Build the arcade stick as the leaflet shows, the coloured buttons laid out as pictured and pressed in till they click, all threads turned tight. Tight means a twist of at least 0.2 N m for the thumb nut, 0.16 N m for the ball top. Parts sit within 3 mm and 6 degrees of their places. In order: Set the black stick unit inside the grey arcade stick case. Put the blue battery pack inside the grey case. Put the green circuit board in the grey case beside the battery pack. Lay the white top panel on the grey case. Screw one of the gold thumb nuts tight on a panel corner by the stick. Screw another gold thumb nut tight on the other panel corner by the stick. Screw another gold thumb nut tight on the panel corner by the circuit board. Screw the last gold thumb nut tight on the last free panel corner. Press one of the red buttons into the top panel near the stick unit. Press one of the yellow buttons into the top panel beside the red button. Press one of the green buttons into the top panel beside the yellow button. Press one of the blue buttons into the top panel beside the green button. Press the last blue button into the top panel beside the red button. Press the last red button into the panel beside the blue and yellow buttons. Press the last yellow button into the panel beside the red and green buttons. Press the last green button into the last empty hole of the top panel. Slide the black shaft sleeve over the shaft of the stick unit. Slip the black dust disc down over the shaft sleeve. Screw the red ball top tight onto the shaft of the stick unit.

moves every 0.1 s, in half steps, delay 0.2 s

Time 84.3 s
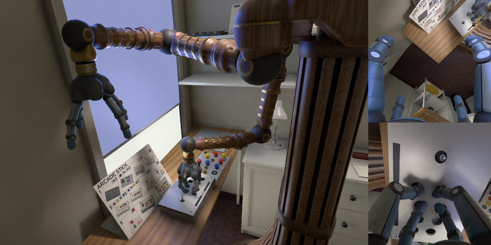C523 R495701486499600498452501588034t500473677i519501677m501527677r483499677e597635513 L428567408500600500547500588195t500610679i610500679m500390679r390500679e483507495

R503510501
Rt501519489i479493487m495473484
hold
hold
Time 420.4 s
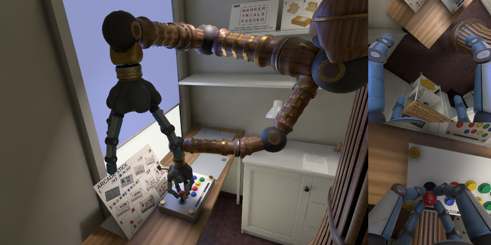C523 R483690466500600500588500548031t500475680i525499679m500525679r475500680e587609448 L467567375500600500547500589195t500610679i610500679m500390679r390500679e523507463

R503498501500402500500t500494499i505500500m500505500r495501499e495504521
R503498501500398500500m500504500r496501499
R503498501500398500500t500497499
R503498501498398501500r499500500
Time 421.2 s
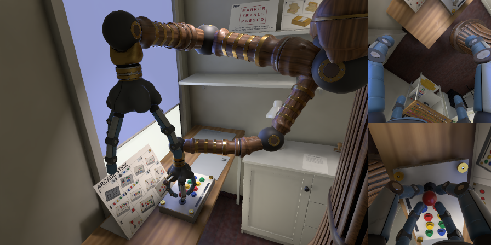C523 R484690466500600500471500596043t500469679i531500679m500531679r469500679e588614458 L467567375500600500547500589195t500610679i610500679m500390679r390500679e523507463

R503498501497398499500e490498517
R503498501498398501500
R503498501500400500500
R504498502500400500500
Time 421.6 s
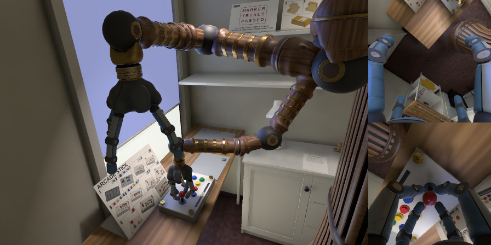C523 R484690466500600500412500548042t500469679i531500679m500531679r469500679e588615462 L467567375500600500547500589195t500610679i610500679m500390679r390500679e523507463

R504498502500398500500
R503498501500398500500
R501498502498398501500
R503498501498398501500
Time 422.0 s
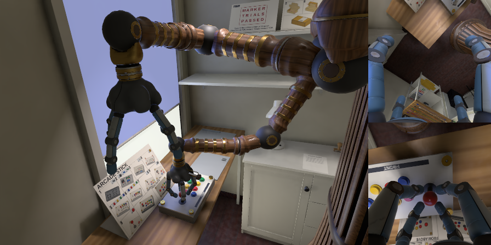C523 R484690466500600500404500472042t500469679i531500679m500531679r469500679e589616467 L467567375500600500547500589195t500610679i610500679m500390679r390500679e523507463

R503498501500398500500e490496514
R503498501500398500500
R503498501500400500500
R504498502500402500500
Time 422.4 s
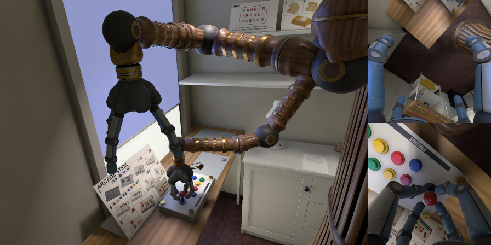C523 R483690466500600500452500412042t500469679i531500679m500531679r469500679e589617471 L467567375500600500547500589195t500610679i610500679m500390679r390500679e523507463

R504498502500412500500t500505500i496500500m500494500r505500500
R504498502500428500500
R503498501500452500500t500505500i495500500m500494499r505500500
R503498501500478500500t500505500i495500500r506500500
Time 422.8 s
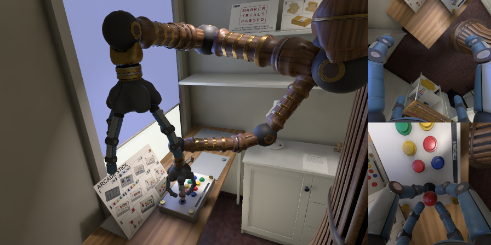C523 R483690466500600500523500403040t500470679i530500679m500530679r470500679e588617475 L467567375500600500547500589195t500610679i610500679m500390679r390500679e523507463

Rt500505500i495500500m501499499r506500500
Rt500501500i499500500m501498499r501500499
Rt500503498i495500497m500493497r506500496
R506500501498512501500t500506496i491499495m500488495r510500494
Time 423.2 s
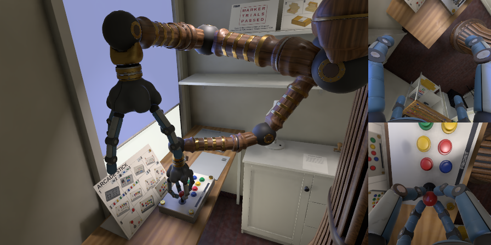C523 R483690466500600501544500410031t500476680i525501680m500527679r475500680e588617476 L467567375500600500547500589195t500610679i610500679m500390679r390500679e523507463

R506498501498534501500t500508496i488500494m500486494r513500494
R503498501500558500500
R503498501500578500500e491492480
R503498501500592500500
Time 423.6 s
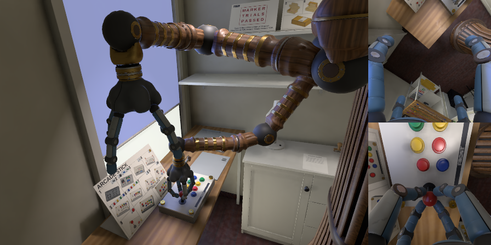C523 R484690466500600500528500404029t500477679i524500678m500525679r476500679e588617476 L467567375500600500547500589195t500610679i610500679m500390679r390500679e523507463

R504498499500600500500
R503498501500602500500
R503498501500602500500
R504498502500602500500
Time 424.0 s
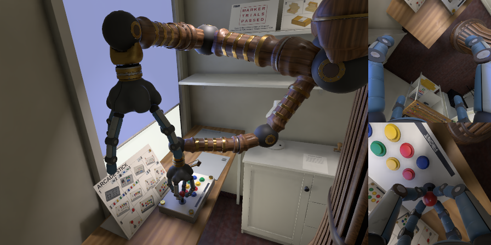C523 R484690466500600500458500409029t500477679i524500678m500525679r476500679e589617472 L467567375500600500546500589195t500610679i610500679m500390679r390500679e523507463

R503498501500602500500
R503496501500602500500e490490475
R503498501500602500500
R503498501500602500500m498488494
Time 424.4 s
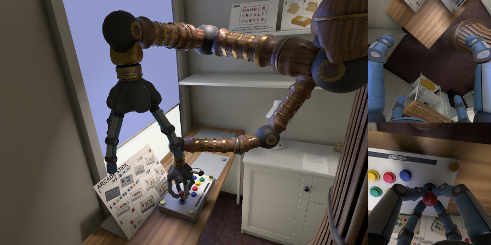C523 R484690466500600500406500465029t500477679i524500678m500525679r476500679e589616468 L467567375500600500547500589195t500610679i610500679m500390679r390500679e523507463

R504496502502602499500
R504496502500602500500
R503498501501602502500
R503498501503602501500
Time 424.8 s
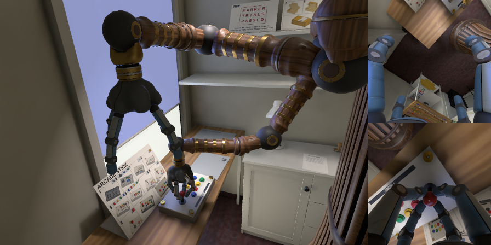C523 R484690466500600500409501541029t500477679i524500678m500525679r476500679e588615463 L467567375500600500547500589195t500610679i610500679m500390679r390500679e523507463

R501498502500602500500e489484473
R503498501500602500500
R504498502502602499500
R504496502503602501500
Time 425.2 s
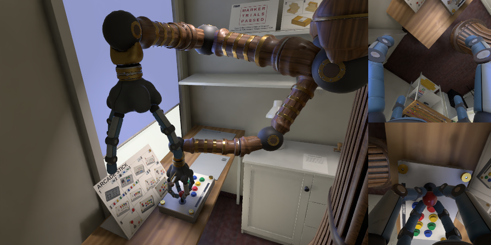C523 R483690466500600499464501593029t500477679i524500678m499525679r476500679e588614458 L467567375500600500546500589195t500610679i610500679m500390679r390500679e523507463

R504498502501602502500
R504498502500602500500
R504496502502602499500
R503498501502594499500t500505498i494500497m499493497r507500497
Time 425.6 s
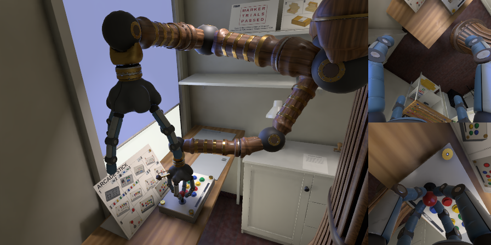C523 R483690466500600499541501591029t500477679i524500678m499525679r476500679e588612453 L467567375500600500546500589195t500610679i610500679m500390679r390500679e523507463

R503498501501576502500t500501500i499500500m500499500r501500500e488484479
R503496501501544502500t500499500i501500500m500501500r499500500
R504498499502494499500t500498500i502500500m500501500r499500500
R504498502502450499500t500498499i502500499m500502499r498500499
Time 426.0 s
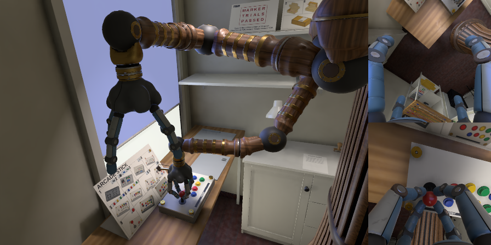C523 R483690466500600499587501549030t500476679i525500679m499526679r475500679e587609449 L467567375500600500547500589195t500610679i610500679m500390679r390500679e523507463

R504498502500420500500t500498499i502500499m500503499r498500499
R504498502500404500500t500495500i504500500m500504500r495500500
R503498501500398500500t500495500
R503500501498398501500t500497500i503500501
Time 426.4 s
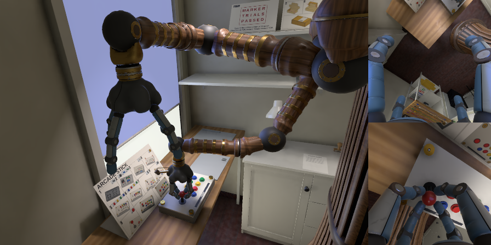C523 R484690466500600500559500581036t500473679i527500678m499528678r472500679e587610450 L467567375500600500547500589195t500610679i610500679m500390679r390500679e523507463

R504498499498398501500m501501500r499500500
R504498502500398500500
R501498502500398500500
R503498501497398499500e491500518
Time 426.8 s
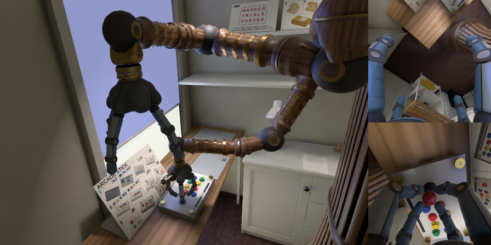C523 R484690466500600501485499599042t500469679i530500679m500530679r469500679e588613456 L467567375500600500547500589195t500610679i610500679m500390679r390500679e523507463

R504500502497398499500
R503498501500398500500
R504498502500400500500
R503498501500400500500
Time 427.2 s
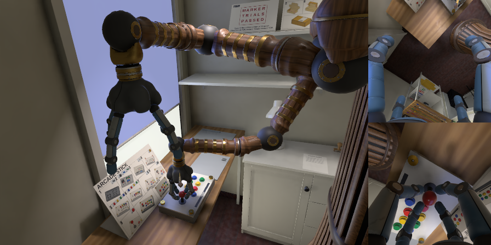C523 R484690466500600500419500559042t500469679i530500679m500531679r469500679e588615461 L467567375500600500547500589195t500610679i610500679m500390679r390500679e523507463

R503498501500398500500
R503498501500398500500
R503498501497398499500e491496516
R503498501497398499500
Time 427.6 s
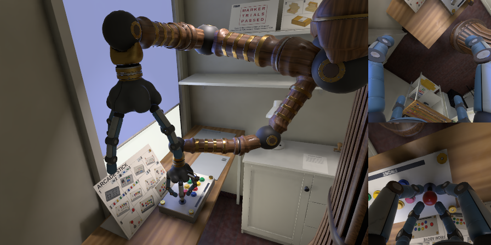C523 R484690466500600501401500485042t500469679i530500679m500531679r469500679e589616466 L467567375500600500547500589195t500610679i610500679m500390679r390500679e523507463

R503498501500398500500
R504498502500398500500
R504498502500398500500
R503498501500400500500
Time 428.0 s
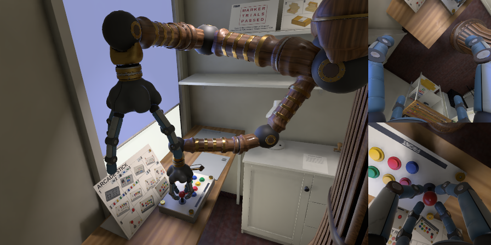C523 R484690466500600500440500420042t500469679i530500679m500531679r469500679e588616470 L467567375500600500547500589195t500610679i610500679m500390679r390500679e523507463

R503498501498402501500
R503498501498408501500t500503500i496500500m500496500r504500500
R504498502500424500500t500505500i495500500m500495500r506500500
R504498502500446500500i495500500m500495500e492494503
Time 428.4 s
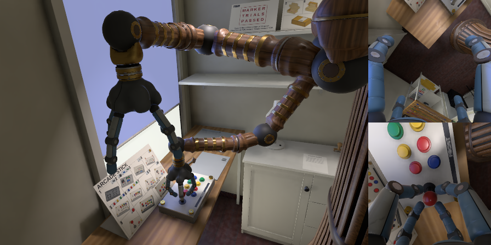C523 R483690466500600500512500401042t500469679i530500679m500531679r469500679e588617474 L467567375500600500547500589195t500610679i610500679m500390679r390500679e523507463

R503498501500474500500t500505500i495500500m500495500r506500500
Rt500505500i495500500m500500499r506500500
Ri499500499r501501499
Rt500501499i495500498m500495498r505501497
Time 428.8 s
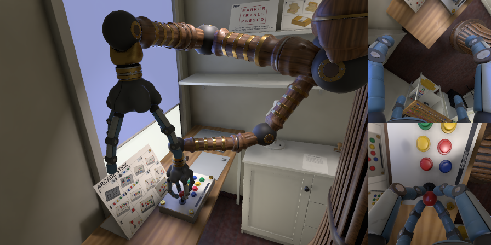C523 R483690466500600500544500410032t500475679i525500679m500526680r474499680e588617475 L467567375500600500547500589195t500610679i610500679m500390679r390500679e523507463

R506500501498508501500t500504497i491500495m500489496r510501495
R504498499498528501500t500507496i487500494m500485494r514500493
R503498501500552500500r514500493
R503498501500576500500
R503498501500590500500m499488495
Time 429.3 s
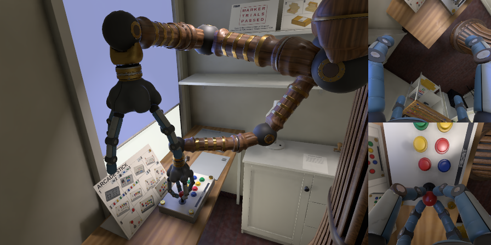C523 R484690466500600500535500406029t500476678i524499679m500525679r475499679e588617475 L467567375500600500547500589195t500610679i610500679m500390679r390500679e523507463

R503498501500598500500i488502494
R503498501500602500500
R504498502500602500500
R504498502500602500500e493492476
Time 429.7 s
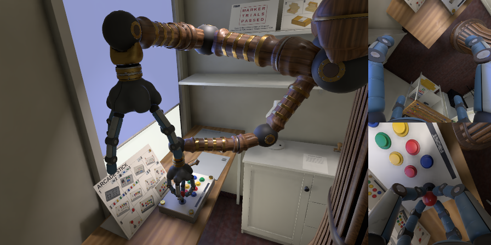C523 R484690466500600500471500404029t500476678i524499679m500525679r476499679e588617472 L467567375500600500546500589195t500610679i610500679m500390679r390500679e523507463

R503498501500602500500
R503498501502602499500
R501498502502602499500
R501498502500602500500
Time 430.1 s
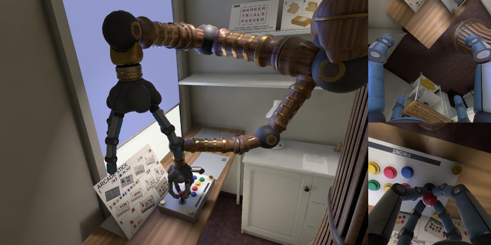C523 R484690466500600499412499453029t500476678i524500679m500525679r476499679e589616468 L467567375500600500546500589195t500610679i610500679m500390679r390500679e523507463

R504498502500602500500
R504498502500602500500
R504498502500602500500
R504498502502602499500e492488474
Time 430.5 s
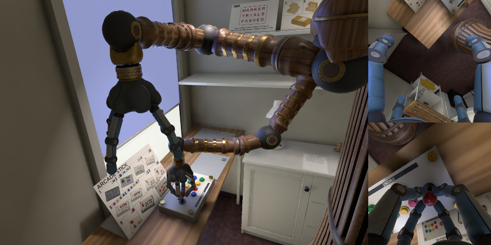C523 R483690466500600499404500528029t500476678i524500679m500525679r476499679e588615464 L467567375500600500547500589195t500610679i610500679m500390679r390500679e523507463

R503498501502602499500
R503498501500602500500
R504498502501602502500
R504498502503602501500
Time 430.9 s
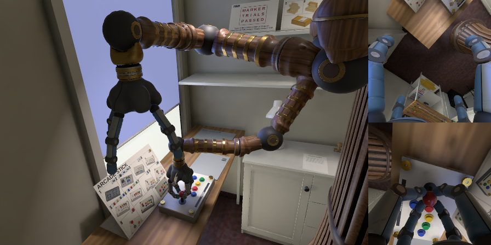C523 R483690466500600499452501588029t500476678i524500679m500525679r476499679e588614459 L467567375500600500547500589195t500610679i610500679m500390679r390500679e523507463

R503498501502602499500
R503498501500602500500e486480473
R503498501500602500500
R504498499500596500500t500505497i491502496m499492496r509500496
